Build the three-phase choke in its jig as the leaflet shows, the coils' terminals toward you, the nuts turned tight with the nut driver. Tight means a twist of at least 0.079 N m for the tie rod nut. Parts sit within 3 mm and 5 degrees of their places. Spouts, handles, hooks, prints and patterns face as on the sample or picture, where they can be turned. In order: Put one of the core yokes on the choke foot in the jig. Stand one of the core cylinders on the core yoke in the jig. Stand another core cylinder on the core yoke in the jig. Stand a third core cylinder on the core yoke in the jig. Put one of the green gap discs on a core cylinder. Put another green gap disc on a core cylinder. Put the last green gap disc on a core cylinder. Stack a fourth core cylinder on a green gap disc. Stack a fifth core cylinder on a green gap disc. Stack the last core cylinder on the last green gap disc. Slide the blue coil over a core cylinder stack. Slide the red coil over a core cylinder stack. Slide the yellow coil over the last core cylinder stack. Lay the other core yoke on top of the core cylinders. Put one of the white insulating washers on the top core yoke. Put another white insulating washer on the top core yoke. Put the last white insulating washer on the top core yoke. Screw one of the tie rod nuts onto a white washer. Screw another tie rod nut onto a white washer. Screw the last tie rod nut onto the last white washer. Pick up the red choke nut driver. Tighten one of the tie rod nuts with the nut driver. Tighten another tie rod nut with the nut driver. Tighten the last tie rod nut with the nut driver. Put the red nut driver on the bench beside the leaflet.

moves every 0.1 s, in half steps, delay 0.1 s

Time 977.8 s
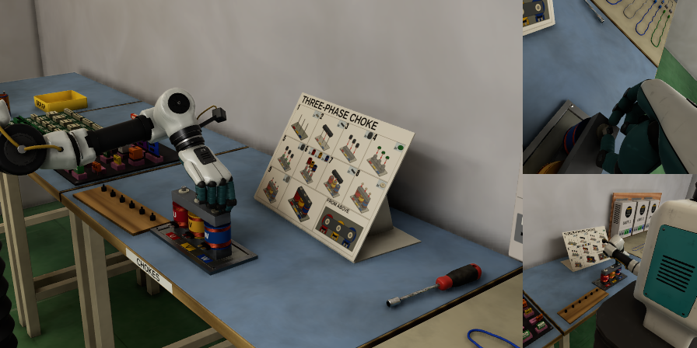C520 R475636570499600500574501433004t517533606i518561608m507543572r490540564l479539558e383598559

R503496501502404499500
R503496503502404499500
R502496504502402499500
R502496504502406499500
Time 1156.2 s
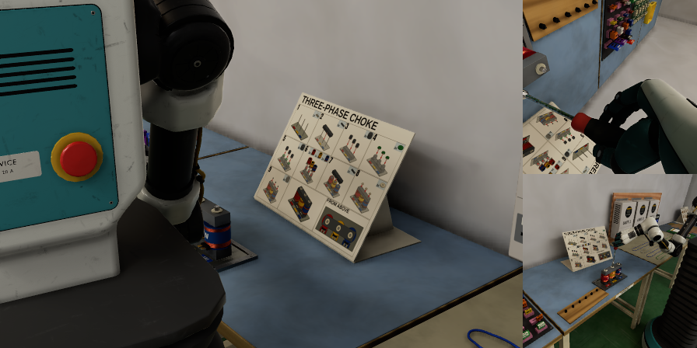C520 R462591584568552552431520570023t516525624i524564625m506560625r490544556l478542551e466600481

R499496492498462496500
R497496493497462497500
R497498493497462497500t502525492i497484494m499489495
R498496495497460497500
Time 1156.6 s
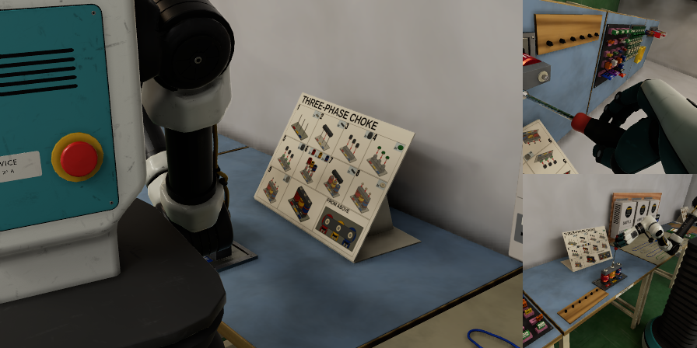C520 R461591584554552566417523550023t516525624i524564625m506560625r490544556l478542551e474601480

R499498494497460497500
R499496494497462497500
R497496493496462495500
R498496495496462495500
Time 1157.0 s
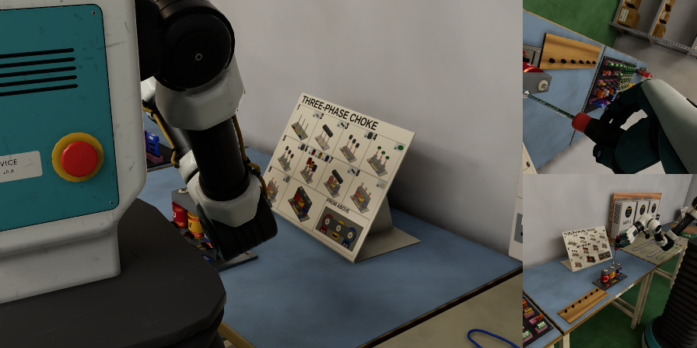C520 R460591583535552578407526524022t516525624i523564625m506560625r490544556l478542551e490599481

R498496495497460497500
R498496496497460497500
R498498496496460495500
R498498496494462496500
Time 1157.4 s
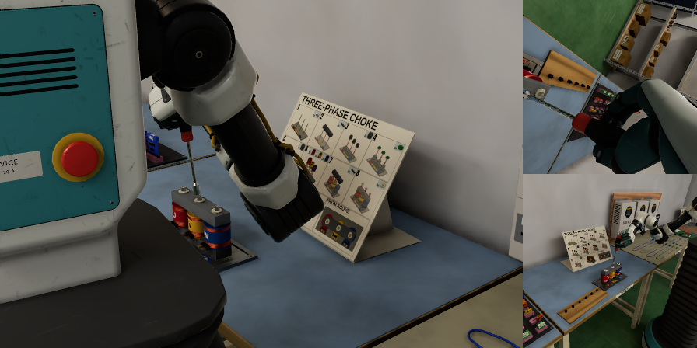C520 R459591583514553583404529497022t516525624i523564625m506560625r490544556l478542551e507592484

R498496496494462496500t501525492
R498496496494460496500
R498496496494460496500
R497496497494462496500
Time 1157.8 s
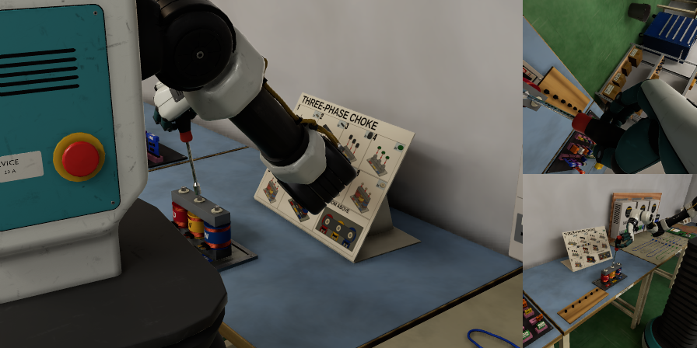C520 R458591583492557582410532469022t515525624i523564625m506560625r490544556l478542551e517583488

R497498497497470497500
R497500497497476497500
R498500496497486499500
hold
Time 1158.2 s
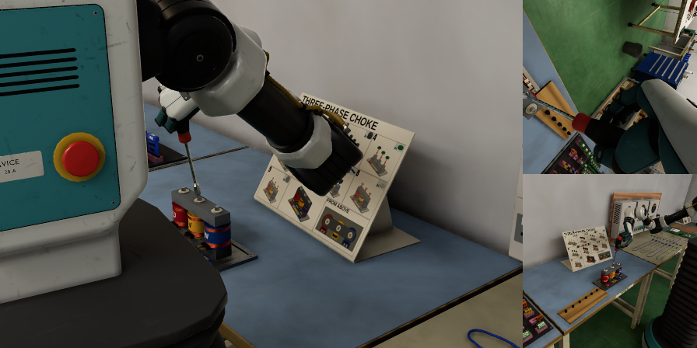C520 R457591582475559577420533449022t515525624i523564625m506560625r490544556l478542551e519578492

R499496498
hold
hold
R497500499499502498500
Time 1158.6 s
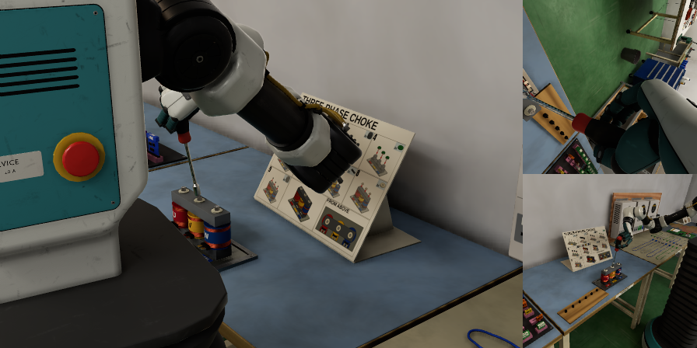C520 R457591582473560576422532447022t515525624i523564625m506560625r490544556l478542551e519578493

R496502500498502496500
R497502499
R497502499
hold
